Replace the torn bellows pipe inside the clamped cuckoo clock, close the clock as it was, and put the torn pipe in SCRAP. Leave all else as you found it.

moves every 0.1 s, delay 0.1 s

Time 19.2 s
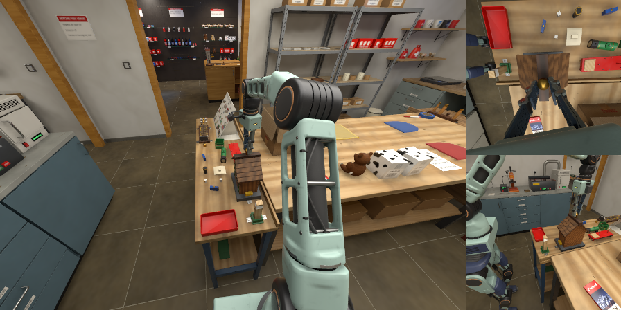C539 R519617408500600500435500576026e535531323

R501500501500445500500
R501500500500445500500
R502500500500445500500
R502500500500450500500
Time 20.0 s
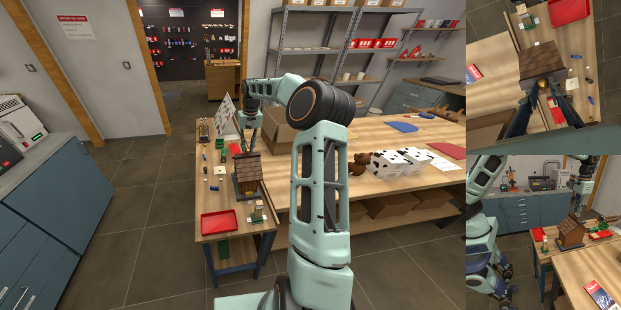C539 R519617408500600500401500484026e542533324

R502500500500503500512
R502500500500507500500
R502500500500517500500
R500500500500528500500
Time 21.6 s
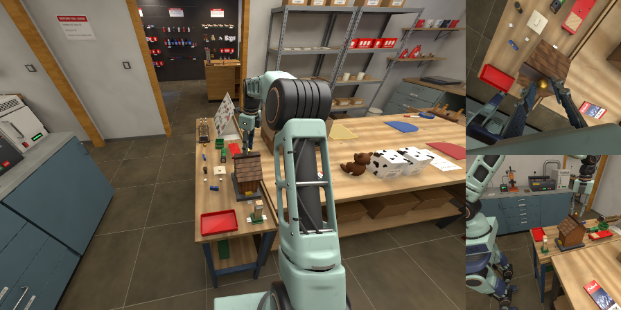C539 R520617408500600500576500564038e528530322

R500500499500554500500
R500500499500554500500
R500500500500554500500
R500501500500555500500
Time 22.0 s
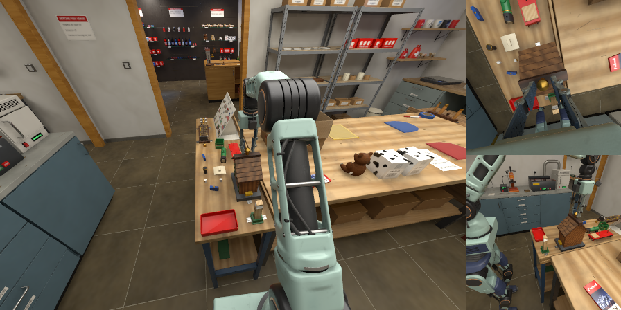C539 R520617408500600500600500498038e523530321

R500501500500555501500
R500500500500555501500
R500500500499554500500
R500500500499554500500
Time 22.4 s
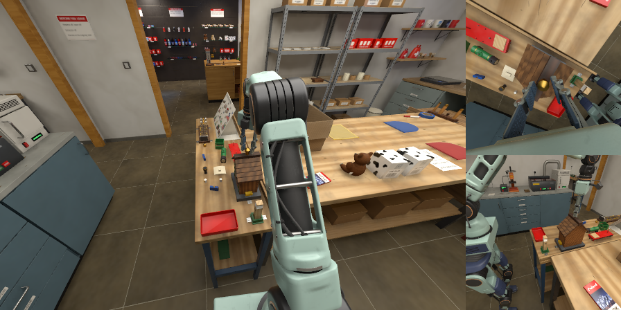C539 R520617408500600500566500425038e519530321

R500500501500555500500e485503500
R500500500500554500500
R499500500500554500500
R500500500500554500500
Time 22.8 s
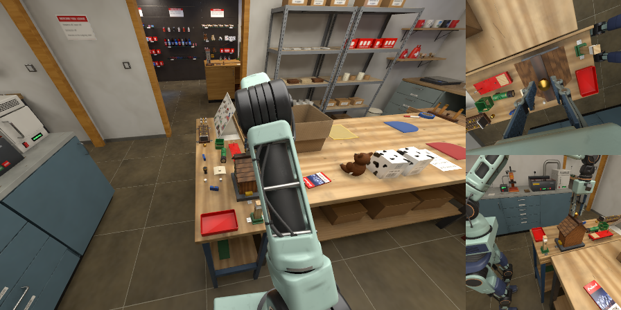C539 R520617408500600500479500402038e513532321

R500500500500554500500
R500500500499555500500
R500500500499554500500
R500501500500555500500
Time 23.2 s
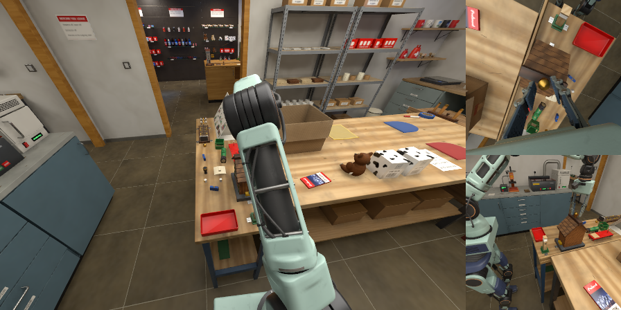C539 R520617408500600500414500450038e508534321

R500501499500555500500
R500500500500550500500
R500500500500531500500
hold
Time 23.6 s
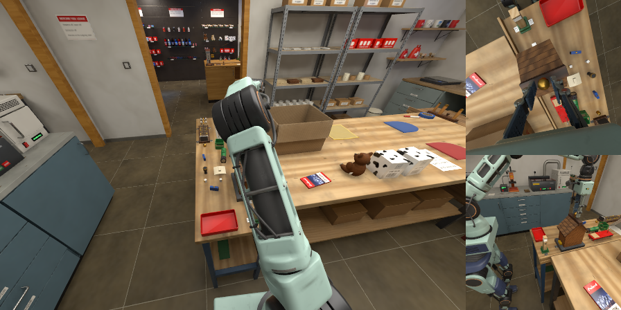C539 R520617408500600500400500505038e505535321

R500500500500502500500
hold
hold
R500500500500497500462
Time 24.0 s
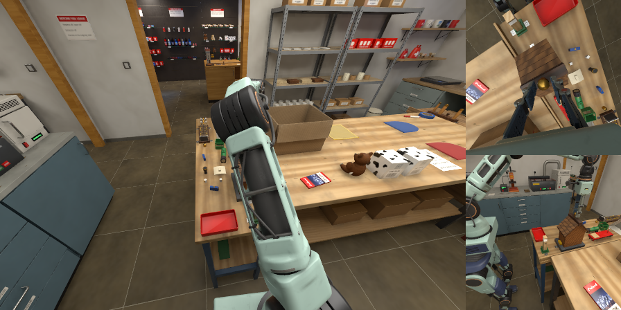C539 R520617408500600500400500507038e504535321

R500500500500493500500
R500499500500483500500
R501499500500472500500
R501499500500460500500
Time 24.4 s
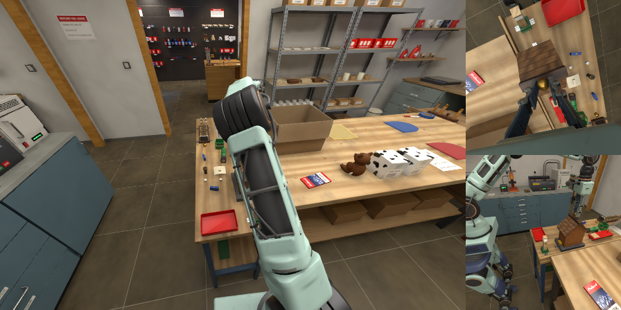C539 R519617408500600500404500474026e506535321

R501499500500451499500
R501499500501447500500
R501499500501445500500
R502499501501445500500
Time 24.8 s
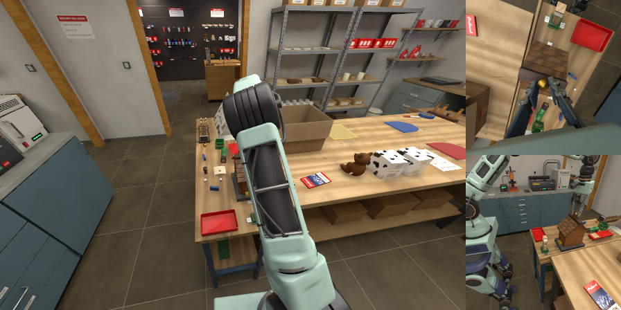C539 R519617408500600500443500418026e511533321

R502499501501446500500
R502499501501445500500
R502499501501446500500
R502499501501445500500
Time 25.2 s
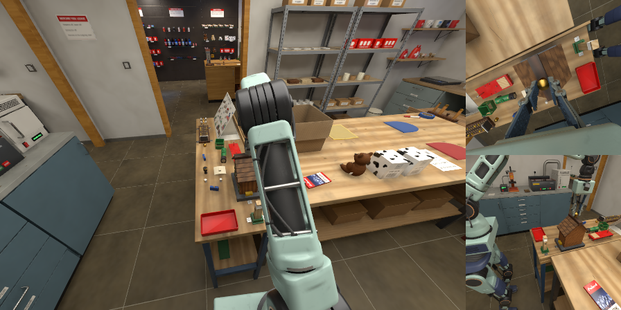C539 R519617408500600499523499403026e516531321

R502499502501446500500
R502499502501446500500
R502500502501446500500
R502500502501446501500
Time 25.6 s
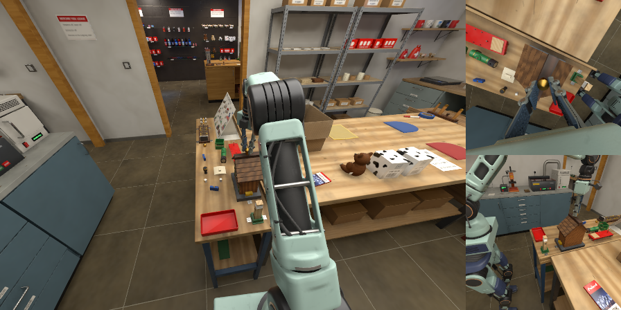C539 R519617408500600499587499451026e520530322

R502500502501446501500
R502500502501445501500
R502500502501446501500
R502500502501446501500
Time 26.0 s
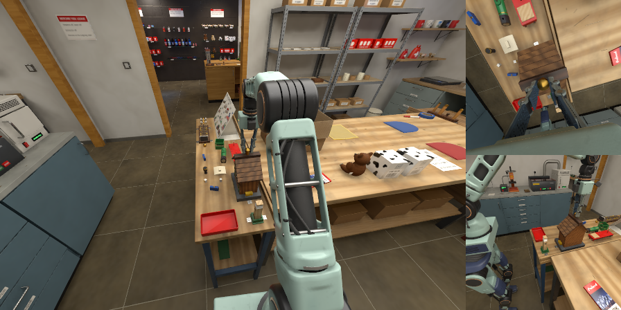C539 R519617408500600499595500531026e525530322

R501500502501445501500
R501500502501446500500
R501500502500446500500
R501500502500445500500
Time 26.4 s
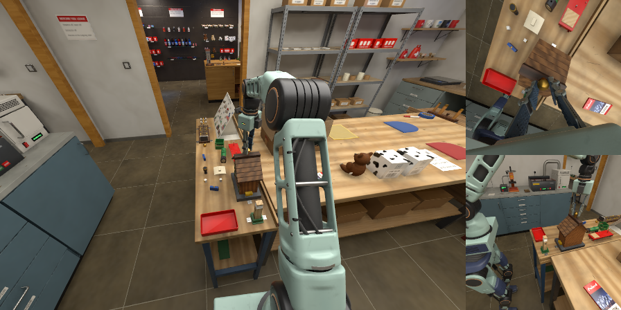C539 R519617408500600500531500595026e530530322

R501500502500445500500
R501500502500446500500
R501500501500446500500
R501500501500446500500
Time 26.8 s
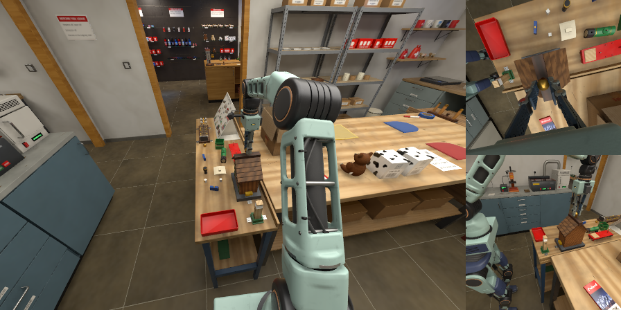C539 R519617408500600500461500592026e535531323

R501500501500446500500
R501500501500445500500
R501500501500445500500
R502500500500445500500
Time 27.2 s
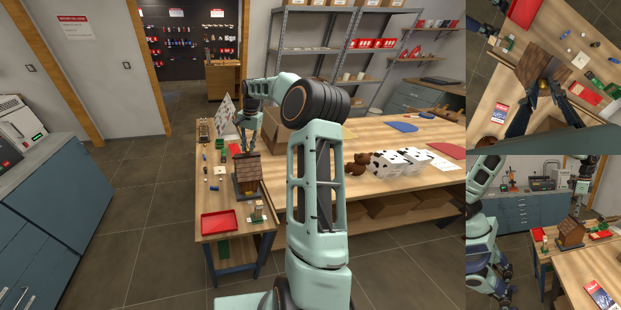C539 R519617408500600500403500524026e539532323

R502500500500449500500e507502501
R502500500500468500500
R502500500500489500500
hold
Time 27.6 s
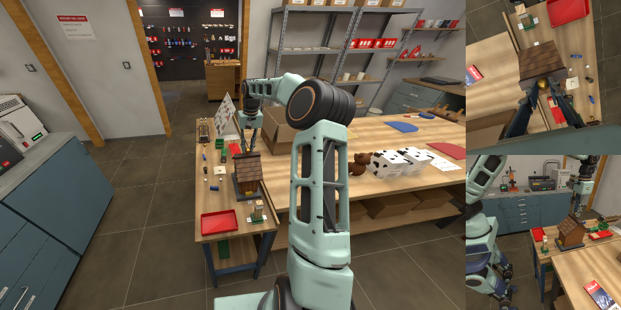C539 R519617408500600500401500484026e541532324

hold
R502500500500503500512
R502500500500507500500
R502500500500517500500
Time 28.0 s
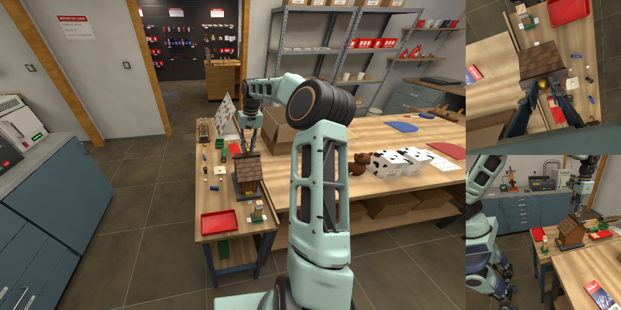C539 R520617408500600500401500489036e541532323

R500501500500528500500
R499500500500541500500
R499500500500550500500
R499500500500553500500
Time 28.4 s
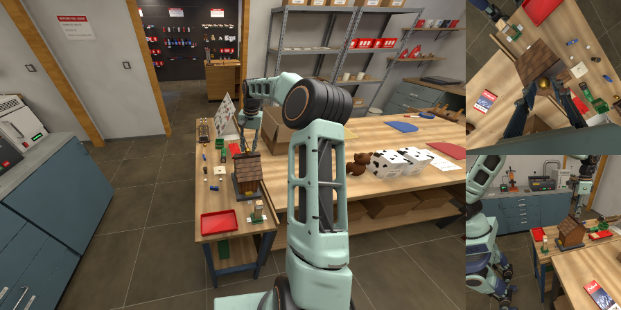C539 R520617408500600500411500545038e538531323

R499500500500553500500
R500500500500554500500
R500500500500555501500
R500500500500554501500
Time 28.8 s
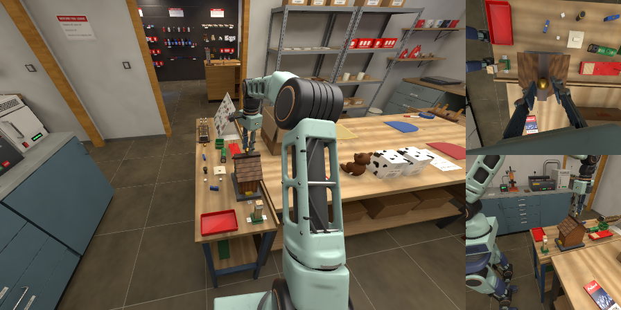C539 R520617408500600500472500596038e533530322

R500500500500554500500
R500500500499553500500
R500500500499554500500
R500501500500554500500
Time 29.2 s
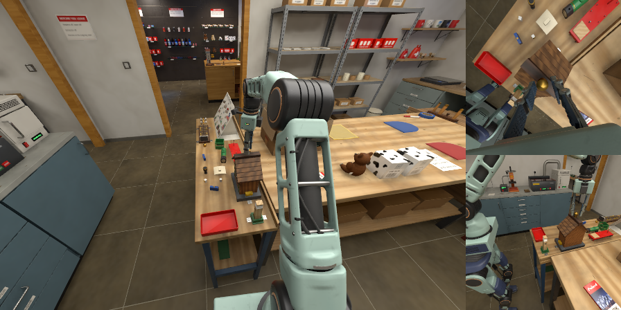C539 R520617408500600500560500580038e529530322

R499500500500554500500
R500500499500554500500
R500500500500554500500
R500500500500554500500
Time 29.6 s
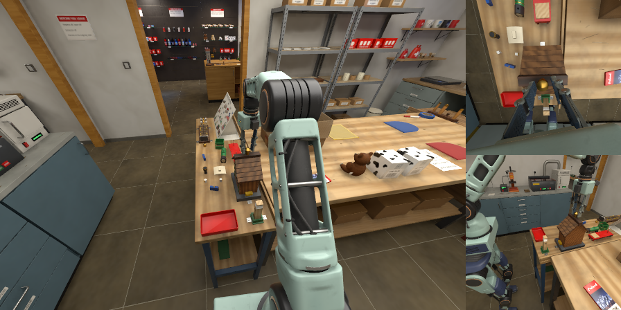C539 R520617408500600500599500511038e524530321

R500500500499554500500
R500500500499554500500
R500500500500554500500
R499500500500554500500
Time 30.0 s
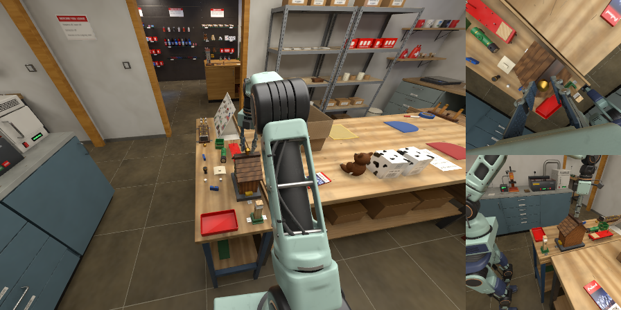C539 R520617408500600500581500442038e520530321

R500500500500553500500
R500500500500554500500
R500500500500554500500
R500500500500553500500
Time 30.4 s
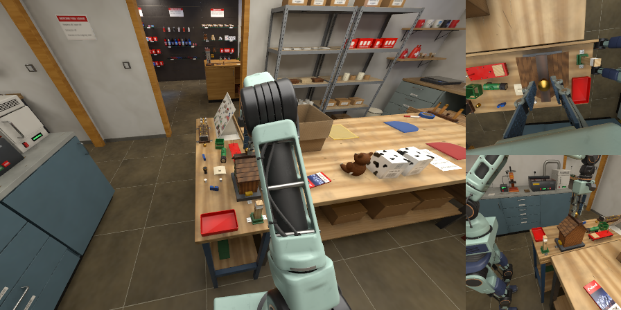C539 R520617408500600500513500401038e515531321

R500501500500554500500
R500501500500554500500
R500500500500554500500
R500500500500554500500
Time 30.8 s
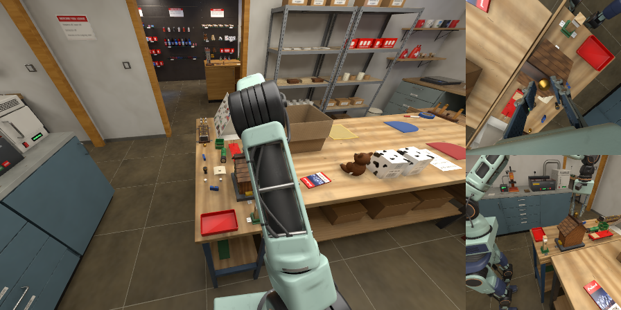C539 R520617408500600500436500423038e510533321

R500500500499553500500e486507501
R499500500499554500500
R499500500500551500500
R500500500500531500500
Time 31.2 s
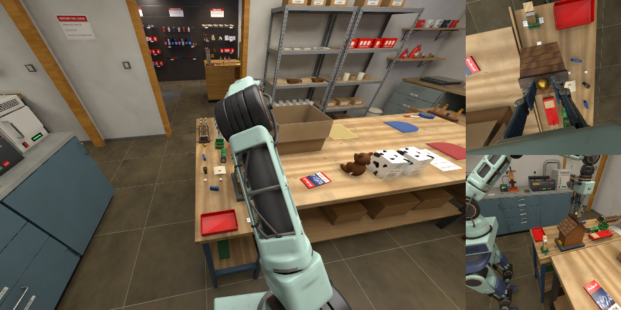C539 R520617408500600500400500498038e505535322

R501500500500511500500
hold
R500500500
R500500500500499500462
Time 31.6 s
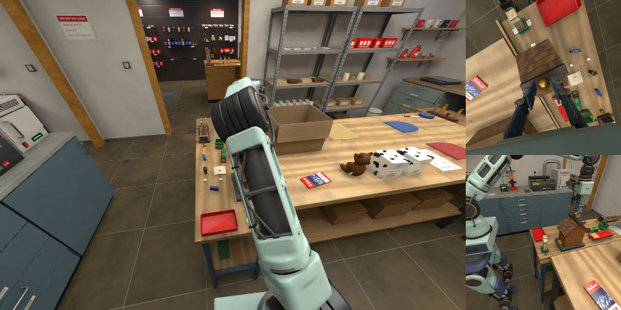C539 R520617408500600500400500502038e505536322

R500500500500497500500
R500500500500494500500
R500500500500484500500
R501500500500472500500
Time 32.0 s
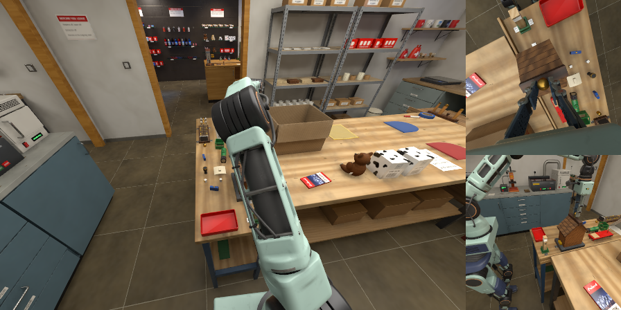C539 R519617408500600500401500484026e505535322

R501500500500460500500
R501500500501450500500
R501500500501446500500
R502500500500447500500
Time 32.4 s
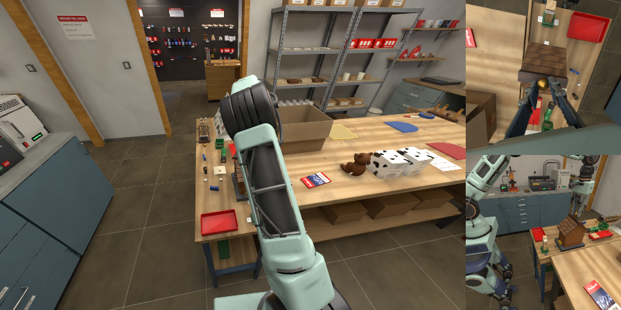C539 R519617408500600500431500427026e510533321

R502500500500447500500
R502500500501446500500
R502500501501446500500
R503500501501446500500
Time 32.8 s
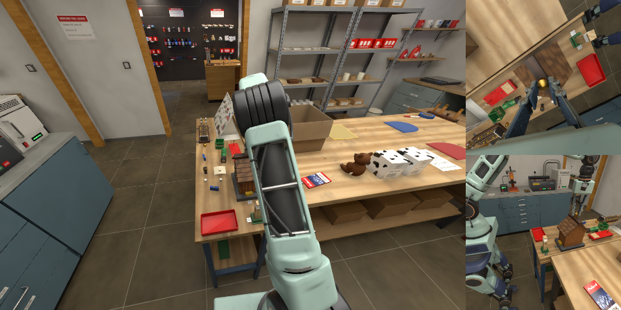C539 R519617408500600499516500401026e515532321

R503500501501446500500
R503500502501446500500
R503500502501446500500
R503500502501446500500
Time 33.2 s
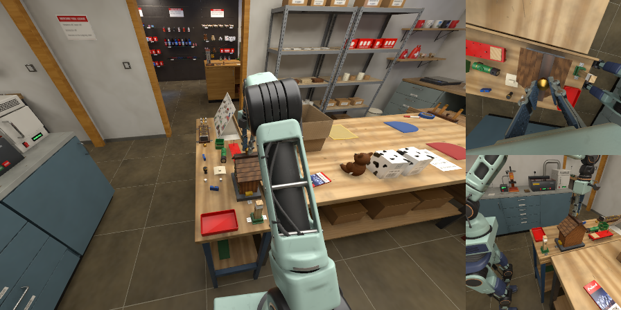C539 R519617408500600499577499436026e519531322

R502500502501446500500
R502500503501445500500
R502500503501446501500
R502500503501446501500
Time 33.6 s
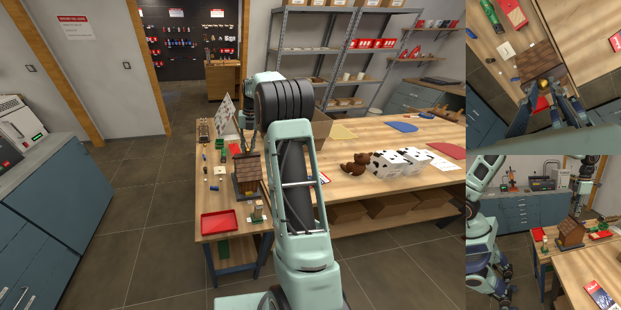C539 R519617408500600499597500523026e524530322

R502500503501446501500
R501500503501446501500
R501500503501447501500
R501500502501446501500
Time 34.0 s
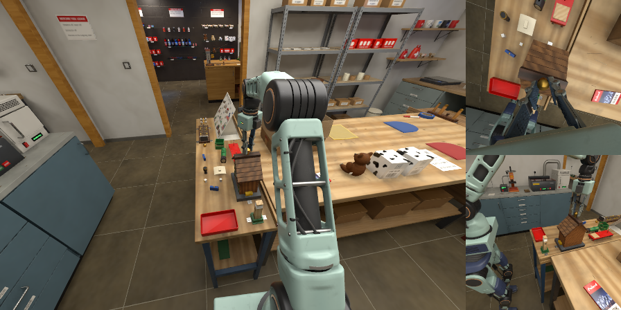C539 R520617408500600500557500582026e529530322

R501500502500446500500
R501500502500445500500
R500500502500446500500
R500500501500446500500
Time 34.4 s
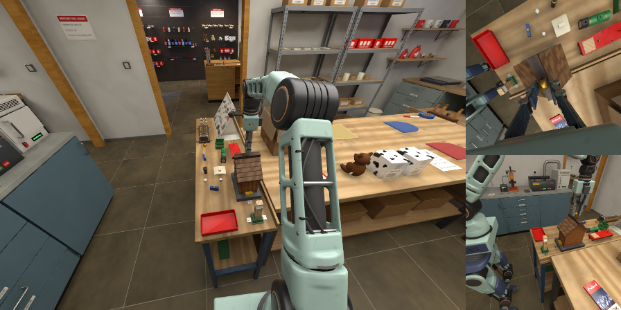C539 R520617408500600500479500598026e533530323

R501500501500446501500
R501500501500446500500
R501500500500446500500
R501500500500446500500
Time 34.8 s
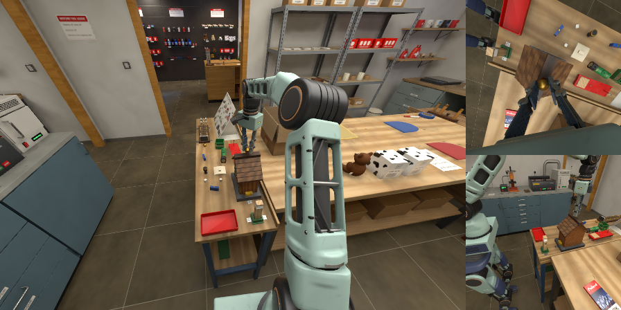C539 R519617408500600500409500542026e538531323

R501500500500446500500
R501500500500450500500
R502499500500469500500
R502497500500489500500
